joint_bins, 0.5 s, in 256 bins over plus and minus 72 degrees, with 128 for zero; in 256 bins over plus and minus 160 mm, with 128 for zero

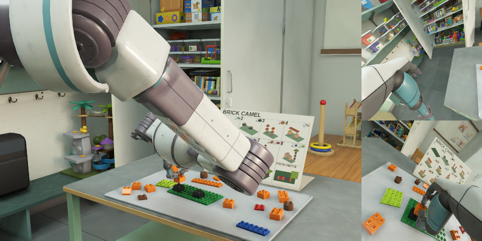R joints 55 34 -56 100 5 -92 79, 731 -191 65, 7 -12 -99, 85 -52 12, 7, tips 24 38 133, 27 76 136, 9 56 79. L joints 94 51 -59 118 54 -106 73, 683 237 466, 0 0 -100, -93 -37 0, 119, tips 22 14 152, 30 -130 154, 6 -130 154. Torso joints 520. Camera -559 -514 522, 96 23 -18, 24 -97 -1

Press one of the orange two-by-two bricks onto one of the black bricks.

128 126 127 127 127 128 129 0 128 128 128 128 128 128 128 128 128 128 128 128 128 128 128 128 255 128 128 128 128 128 128 128 128 128 128
